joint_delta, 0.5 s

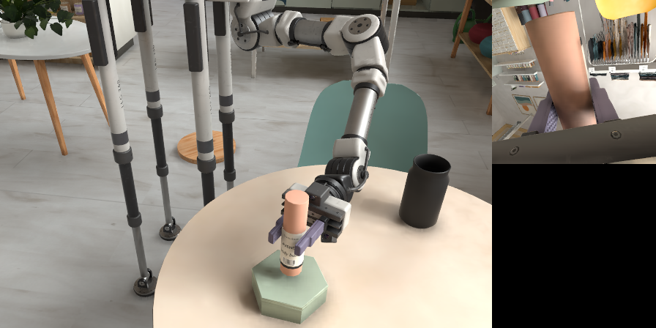R joints 31 101 123 79 97 -32 157, 400 -731 866, -43 -90 1, 90 -43 -1, 37. Torso joints 501. Camera 420 -1257 1360, -13 82 -55, 99 16 0

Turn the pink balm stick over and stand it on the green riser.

R502501503497506498501496
